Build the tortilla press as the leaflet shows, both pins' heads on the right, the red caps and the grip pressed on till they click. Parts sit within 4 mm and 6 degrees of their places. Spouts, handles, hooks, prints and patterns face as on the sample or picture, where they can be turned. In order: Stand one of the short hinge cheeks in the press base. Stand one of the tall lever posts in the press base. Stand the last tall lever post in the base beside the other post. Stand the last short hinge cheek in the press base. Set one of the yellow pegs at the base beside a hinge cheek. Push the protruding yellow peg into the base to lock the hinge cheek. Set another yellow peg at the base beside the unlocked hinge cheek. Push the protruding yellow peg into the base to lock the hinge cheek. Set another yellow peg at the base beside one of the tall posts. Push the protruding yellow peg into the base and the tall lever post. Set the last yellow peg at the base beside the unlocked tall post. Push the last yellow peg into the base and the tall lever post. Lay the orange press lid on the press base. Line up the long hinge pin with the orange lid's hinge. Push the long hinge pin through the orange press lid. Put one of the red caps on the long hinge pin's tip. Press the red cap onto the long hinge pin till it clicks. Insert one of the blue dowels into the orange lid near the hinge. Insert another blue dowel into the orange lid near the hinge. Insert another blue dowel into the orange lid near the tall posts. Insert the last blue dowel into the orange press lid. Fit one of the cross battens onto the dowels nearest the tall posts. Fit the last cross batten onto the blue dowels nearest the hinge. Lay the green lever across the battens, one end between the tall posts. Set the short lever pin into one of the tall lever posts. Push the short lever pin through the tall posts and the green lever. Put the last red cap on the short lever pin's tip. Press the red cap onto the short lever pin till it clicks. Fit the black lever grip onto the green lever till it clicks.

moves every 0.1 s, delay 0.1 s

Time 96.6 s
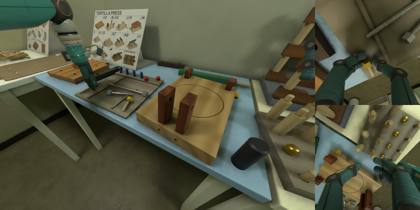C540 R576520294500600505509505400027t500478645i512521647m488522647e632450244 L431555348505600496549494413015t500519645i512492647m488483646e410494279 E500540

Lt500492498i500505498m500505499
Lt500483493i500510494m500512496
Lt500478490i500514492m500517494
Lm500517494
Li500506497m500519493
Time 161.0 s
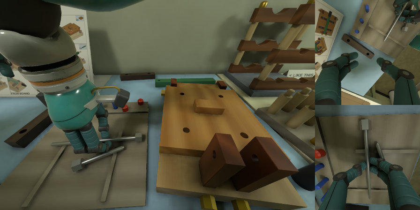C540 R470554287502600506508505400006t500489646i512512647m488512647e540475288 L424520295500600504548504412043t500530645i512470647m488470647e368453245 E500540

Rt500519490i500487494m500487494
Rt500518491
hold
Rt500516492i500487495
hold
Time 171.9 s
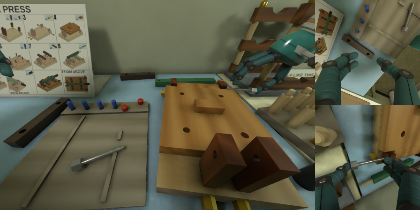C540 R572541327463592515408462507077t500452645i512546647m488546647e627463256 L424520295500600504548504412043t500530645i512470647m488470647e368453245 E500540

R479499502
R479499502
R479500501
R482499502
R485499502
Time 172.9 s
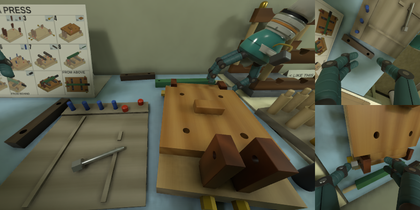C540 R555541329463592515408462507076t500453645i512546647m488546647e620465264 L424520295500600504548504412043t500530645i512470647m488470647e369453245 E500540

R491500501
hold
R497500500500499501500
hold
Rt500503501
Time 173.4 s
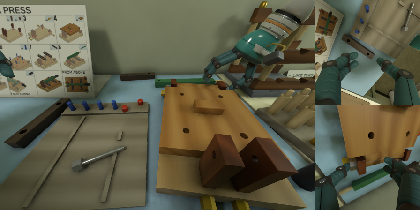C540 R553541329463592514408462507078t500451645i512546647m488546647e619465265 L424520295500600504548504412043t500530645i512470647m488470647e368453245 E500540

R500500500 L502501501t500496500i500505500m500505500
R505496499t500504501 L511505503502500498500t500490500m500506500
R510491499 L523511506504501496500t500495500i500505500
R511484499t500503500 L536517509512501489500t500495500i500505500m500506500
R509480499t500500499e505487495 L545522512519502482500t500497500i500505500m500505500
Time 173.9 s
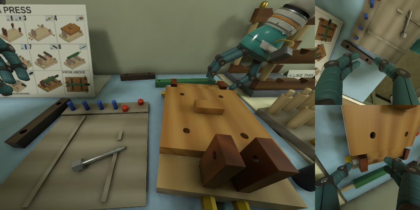C540 R556537329463592514408461507075t500455646i512546647m488546647e621463263 L434525298508599513548508412031t500524645i512476647m488476647e370457248 E500540

R504486500t500499499 L546523511524503477500i500502499m500502499
R501496500 L544522510526503475500t500499500i500501500m500502500
Rt500499500 L540518510525502476500t500498499i500502499m500503499
Rt500499500 L538517509523502478500t500499500i500500501m500501500
L537518509523502479500t500498500i500501500m500501500
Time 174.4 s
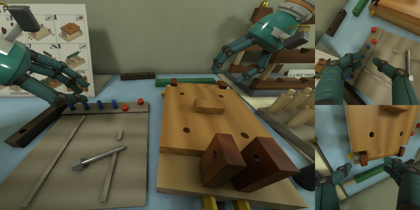C540 R557533329462592514408461507076t500453645i512546647m488546647e622460262 L458535305546573551550526417024t500520645i512479646m488481646e367473243 E500540

L541521512524502479500t500495499i500503499m500503499
L544524515523502479500t500501500i500502500m500499500
L536524516516501486500i500501500m500499500
L524521515508500494500t500503501
L513512510
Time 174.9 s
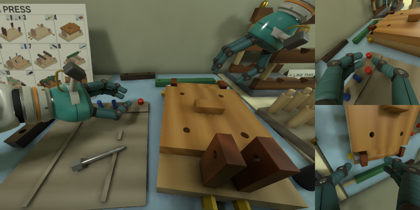C540 R557533329462592514408461507076t500453645i512546647m488546647e622460262 L478547313564539567556536426023t500521645i512480646m488480646e378511236 E500540

L505505503501499499500
L500501500
L499500500500500500500
hold
L501501501
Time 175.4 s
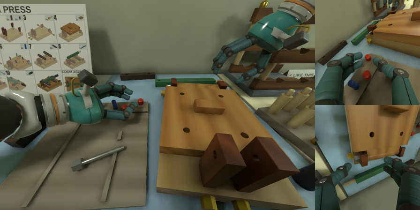C540 R557533329462592514408461507076t500453645i512546647m488546647e622460262 L479548314563538567557536426023t500521645i512480646m488480646e380513235 E500540

L505502505
L509503510
L513505514
L514507514
L509508510
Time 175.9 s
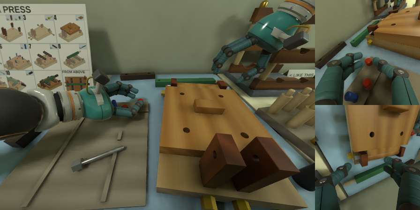C540 R557533329462592514408461507076t500453645i512546647m488546647e622460262 L484550320564538567557536426023t500521645i512480646m488480646e385516241 E500540

L504510504e505503504
L501507501e502501501
L500503500
hold
hold
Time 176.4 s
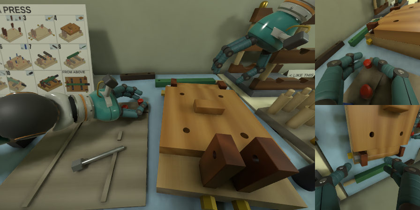C540 R557533329462592514408461507076t500453645i512546647m488546647e622460262 L485553320564538567557536426023t500520645i512480646m488480646e386517241 E500540

Lt500497500i500503500m500502500
Lt500496500i500504500m500504500
Lt500501500i500504500
Lt500502500i500505500m500504500
Li500504500m500504500
Li500505500m500504500
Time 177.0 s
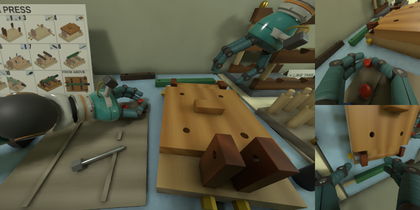C540 R557533329462592514408461507076t500453645i512546647m488546647e622460262 L485553320563538567557536426016t500519645i512486646m488485646e386517241 E500540

Li500505500m500504500
Li500505500m500505500
Li500505500m500499500
Li500505500m500499500
Li500500499m500501499
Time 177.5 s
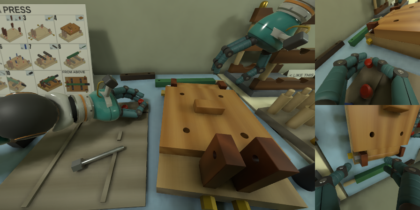C540 R557533329462592514408461507076t500453645i512546647m488546647e622460262 L485553320563538567557536426013t500519645i512492647m488487647e386517241 E500540

Lt500494498i500504498m500508498
Lt500487495i500508495m500513495
Lt500481492i500512494m500516493
Lt500488495i500506497m500512495
Lt500497500i500498502m500509497
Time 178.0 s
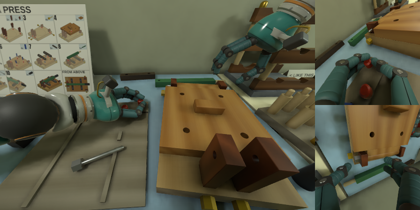C540 R557533329462592514408461507076t500453645i512546647m488546647e622460262 L485553320563538567557536426003t500514643i512502642m488487647e386517241 E500540

Lt500499500m500511496
Lm500512496
Lt500495498i500499500
R501500499500501500500t500503500i500497500m500497500 L500498500
R508500496498504500500t500511500i500488500m500488500 L500488501
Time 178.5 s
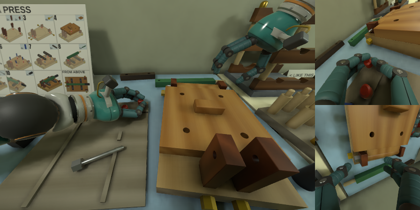C540 R557533329462592514408461507076t500453645i512546647m488546647e622460262 L485553320563538567557536426006t500516644i512499644m488488647e386517241 E500540

R517500493496508500500t500512500m500488500 L501478502501501502500
R518500493491519501500t500512500i500488500m500488500 L503478504507508512500
R516501494486529501500t500512500i500488500m500488500 L505485506513515523500
R513501495484534501500t500512500i500488500m500488500 L505491508517520529500
R511502495484535501500t500504499i500497499m500497499e500493499 L504496507519522531500
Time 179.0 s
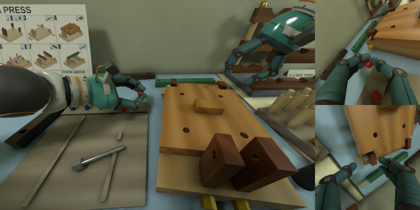C540 R566533325466593512420465550040t500471646i512528647m488528647e625458258 L487544323564545562528562426006t500516644i512499643m488488647e384500256 E500540

R510504496484536501500t500519494i500485496m500485496e499493500 L503497507519524531500t500492498i500502500m500511496
R509505496485536500500t500503500i500498500m500498500 L504498507518526530500t500493498i500501500
R508507497486536500500t500518494i500486496m500486496 L503499507518527529500t500491497i500502499m500512495e519443534
R507510497486536499500t500495503i500502502m500502502 L503499506518528528500t500490496i500503499m500514494
R504512498486536499500t500508498i500493499m500493499 L503498507518529527500t500488495i500504498m500516493
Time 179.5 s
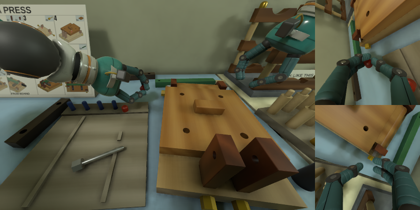C540 R570536323471595507466483593015t500486642i512517644m488517644e624456259 L489543326562559551463580453005t500516645i512500643m488488647e392471274 E500540

R501515498487535499500t500491504i500505503m500505503 L504499507517530526500t500487494i500505498m500518492
R496518499491526499500m500504501 L504499506517531525500t500485494i500505498m500519492
R493520500495514499500i500505501 L503499506517532524500t500486494m500519491
R494514500498506500500e494503507 L503499507516534522500t500486494m500520491
Re497499503 L503499507515535521500m500521490
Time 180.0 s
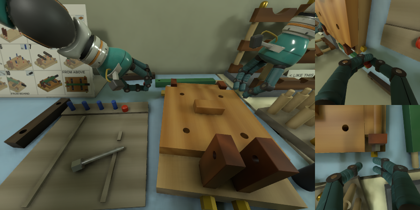C540 R569545322475597503511500599026t500478646i512521647m488521646e621459263 L491543329558572538419557514001t500514644i512505641m488487647e412446284 E500540

L503499506515535520500
L504500506515536518500
L504500507514537517500
L505500506513537516500
L506500506513538514500
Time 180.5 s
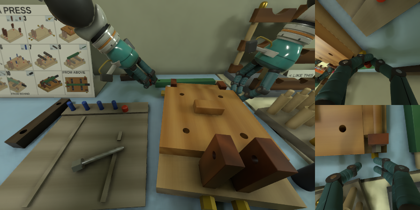C540 R569546322475597503512500599027t500478646i512522646m488522646e621459263 L493543332550584521444513582001t500514644i512505641m488487647e431436286 E500540

L506501506512539513500
L505501507511540511500
L506501507510540510500
L507502507510541508500
L509502507509540507500
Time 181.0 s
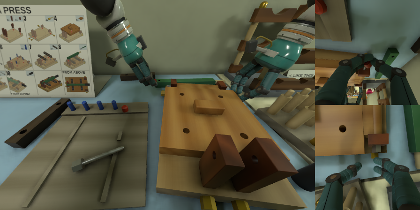C540 R569546322475597503512500599027t500478646i512522646m488522646e621459263 L496543335542591506509490599001t500514644i512505641m488487647e438441289 E500540

L511507506507532505500
L514510504505523503500
L510508502503512501500t500491497i500499500m500519492
Lt500497499i500495502m500514494
L500500500500500500500
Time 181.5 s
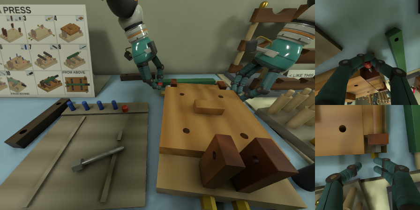C540 R569546322474597503512500599027t500478646i512522646m488522646e621459263 L501547337537593497552482584003t500515645i512504642m488487647e443449290 E500540

Lt500496499
L500500500t500494498
hold
L500500500m500511496e492506502
Le485512502
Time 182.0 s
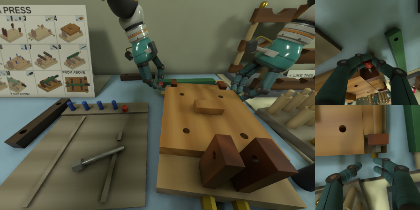C540 R569546322474597503512500599027t500478646i512522646m488522646e621459263 L501546337536593497552482584006t500517645i512500643m488489647e442450291 E500540

L500501499e484515502
L501498500e485515501
Le485517501
L501500500e486519500
L501500500500501499500e487520500
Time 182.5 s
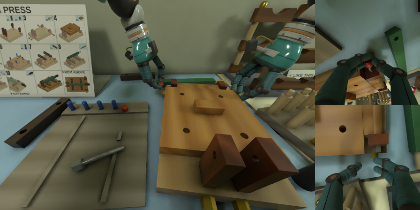C540 R569545322474597503512500599027t500478646i512522646m488522646e621459263 L501546337536593497551483584006t500517645i512500643m488489647e433459291 E500540

Le488521499
Le489523499
L501499500e491523498
Le493525497
L501500500e494525496
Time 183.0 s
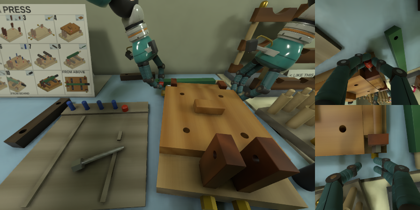C540 R569545322474597503512500599027t500478646i512522646m488522646e621459263 L501546337537593497552483584006t500517645i512500643m488489647e428471290 E500540

L501500500e496526496
Le498526495
Le499520496
hold
hold
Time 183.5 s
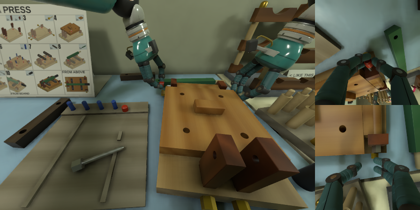C540 R569545322474597503512500599027t500478646i512522646m488522646e621459263 L501546337536593497551483584006t500517645i512500643m488489647e427482288 E500540

hold
hold
R495500501 L502501497499498500500
R490500502 L504501494498496500500
R492499502 L505501495
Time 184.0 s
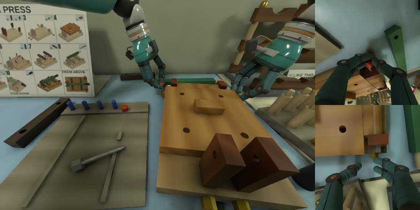C540 R568545323474597503512500599027t500478646i512522646m488522646e620459264 L501546336536593496550484585006t500517645i512500643m488489647e426481288 E500540

L506501498
L507500499500499499500
L506500499
L505500499500500500500
L504500500
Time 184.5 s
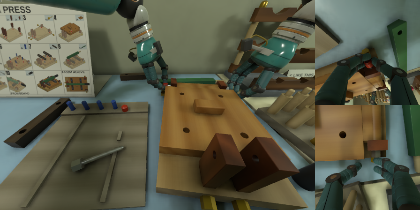C540 R566545323475597503512500599027t500478646i512522646m488522646e620459265 L505547335537593497548484586006t500517645i512500643m488489647e428482288 E500540

hold
L502500499t500491497i500501500m500513494
Ri500500501 Lt500489496i500503499m500515494
Lt500487495i500504498m500516493
Lt500490497i500503499m500513495
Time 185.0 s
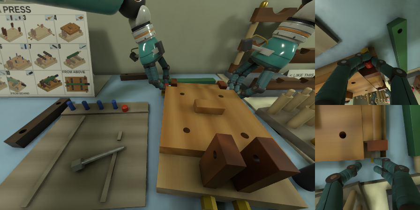C540 R566545323475597503512500599027t500478646i512521647m488522646e620459265 L505547335537593497548484586004t500516645i512502643m488489647e429482288 E500540

L501500499t500497499i500499500m500505498
L500500499t500502500i500496501m500499500
Lt500503500i500495501m500498500
Lt500503500i500494501m500497500
Lt500504500i500494501m500495500
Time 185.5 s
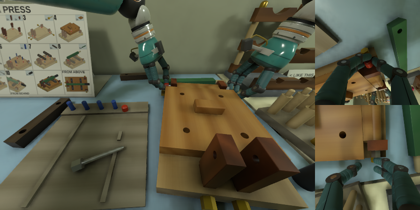C540 R566545323474597503512500599027t500478646i512521647m488522646e620459265 L505547335537593497548484586010t500520645i512499643m488488647e428482288 E500540

Ri500500499 Lt500508500i500483503m500489500
Lt500506500i500483503m500487500
Lt500502500i500486502m500487500
Ri500501500 Lt500497500i500492501m500489500
L499500499m500490501
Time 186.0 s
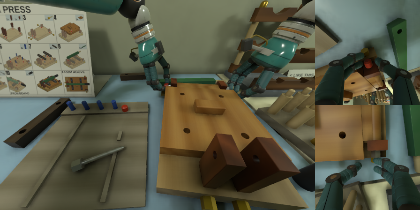C540 R566545323475597503512500599027t500478646i512521646m488522646e620459265 L505547336537593497548484586028t500525646i512481646m488481645e428482288 E500540

L490499500499498501500
L483500503498495502500m500492502
R500500500 L485500509495485505500m500501501
L493500512493476508500m500505500
L499499512493475508500m500506500
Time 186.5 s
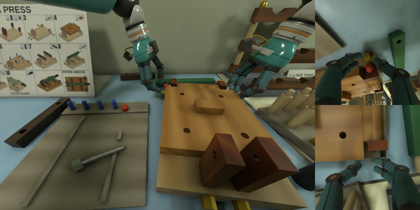C540 R566545323475597503512500599027t500478646i512522646m488522646e620459265 L499547338533595497534491594030t500523646i512479646m488473647e429480289 E500540

L502500509494479507500m500505500
R499500500 L505500505496488504500
R498500500 L508500501
R496500500 L508500499
R494500500 L507500499
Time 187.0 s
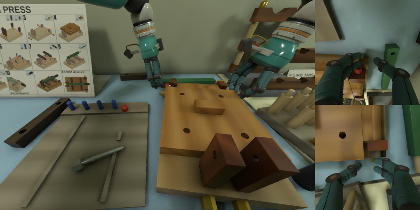C540 R566545323475597503512500599027t500478646i512522646m488522646e619459265 L501547341525597497510500599027t500523646i512479646m488478647e436478290 E500540

R491500501500500500500i500500501 L508500499
R488500501 L511499499
R486500501i500500501 L513499498
R484500500i500501501 L514499497
R484500500 L515499497
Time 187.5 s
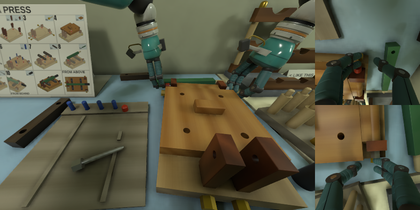C540 R566545323477597504515499599027t500478646i512520646m488522646e619459266 L502547341524597497511500599027t500523646i512479646m488478646e437478290 E500540

hold
Ri500502502
hold
R483500501
R481500501 L517499497
R479500501i500503502 L519499497
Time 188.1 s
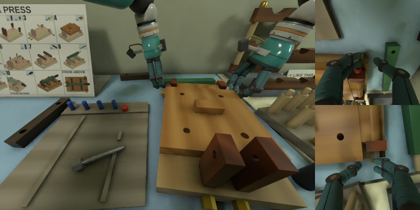C540 R566545324478597504516499599026t500478646i512520646m488522646e618459266 L502547341523597497511501599027t500523646i512479646m488478646e438478290 E500540

L520499496
Ri500504503
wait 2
R482500500i500505503 L516498497m500502501
R485500500 L511498497
R489500500i500505503 L506499498
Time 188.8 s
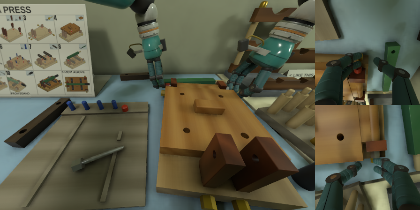C540 R566545323477597504515499599027t500478646i512521646m488522646e619459266 L502547341523597497512501599027t500523646i512479646m488479646e438478290 E500540

R493500500i500505503 L501499499
R497501500 L497499500
R499501500i500505502 L496500500
R497501500i500504501 L502500500
R495500501i500503500 L507500500
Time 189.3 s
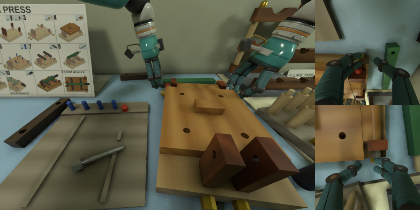C540 R566545323475597504513500599028t500478646i512523648m488522646e620459265 L501547341525597497511500599026t500523646i512479646m488480647e435478290 E500540

R501498500 L501500500m500499500
R508494500 L491498500
R511485499i500501499 L481488498500498500500
R510478499i500498499 L473478495500497502500
R505483499i500497499 L462478488499493503500
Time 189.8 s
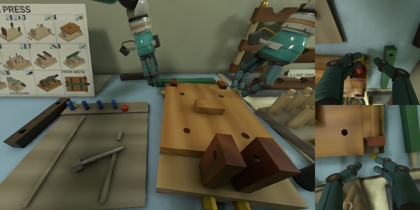C540 R570538323475597504512499599028t500478646i512524647m488522646e622457262 L493540340524597499507500600027t500523646i512479646m488479647e428475290 E500540

Ri500497499 L451486482497489505500
R500501500 L446492479496486507500
L446493478497484507500
L446494478498483508500
L446495478498482508500
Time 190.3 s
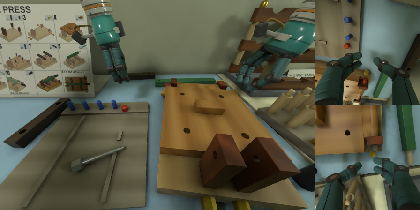C540 R570538323475597503512500599027t500478646i512522647m488522646e622456261 L466535329513599500481503598027t500523646i512479646m488479647e403467282 E500540

L447495478498483508500
L447496478498484507500
L448500479499486506500
L451506480499488505500
L467515486499493503500
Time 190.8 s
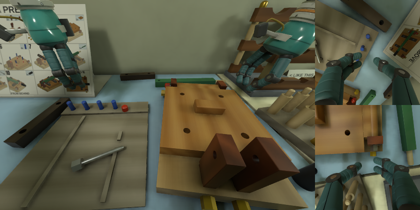C540 R570538323475597503512500599027t500478646i512522647m488522646e622456261 L437535317501600500454500589027t500523646i512479646m488479647e384462268 E500540

L484521493
L494515498500500501500
L498505500
hold
hold
L501508500
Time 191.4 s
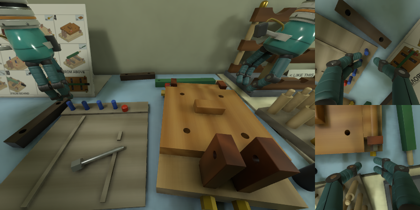C540 R570538323475597504512500599027t500478646i512522647m488522646e622456261 L433541315499600500452500588027t500523646i512479646m488479647e381464266 E500540

L502514500
L501516500
L501514500
L500513500
L500512500
